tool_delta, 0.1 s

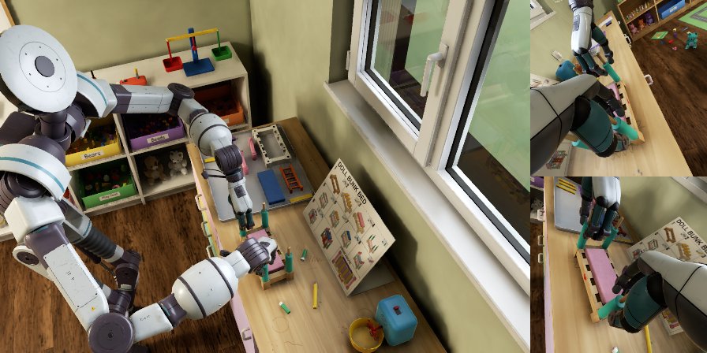R -68 1430 977, 1 100 -1, 38 0 92, 35, tips 22 30 153, 34 85 155, 9 86 155. L -155 1433 1184, -1 100 1, -48 -2 88, 35, tips 21 -30 153, 34 -86 155, 9 -85 155. Base. Camera 1564, -3 71 70, 100 5 0

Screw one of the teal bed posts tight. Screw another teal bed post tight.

R499501501500502456499t500500500i500499500m500500500 L500499499502499454501t500501500i500500500m500500500 B500500500
